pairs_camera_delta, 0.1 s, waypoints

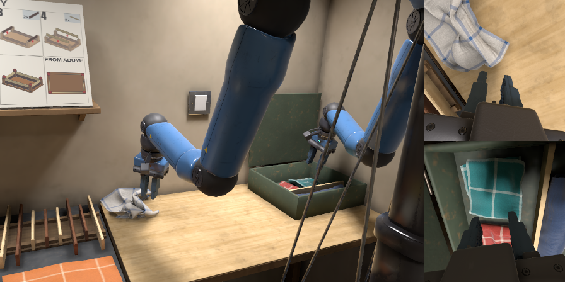R 402 89 1399, -18 86 48, 55 49 -68, 40. L -193 159 1105, -14 91 40, 96 22 -18, 23. Base. Camera 549, 5 -96 -26

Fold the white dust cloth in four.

R: position x=-11 y=-13 z=-9 rotation rx=+0.7 ry=-7.6 rz=-4.2 | L: position x=-6 y=+4 z=+24 rotation rx=-2.2 ry=+1.2 rz=-1.1 grip=-9 | base forward=+0 left=+0 turn_left=+0.0
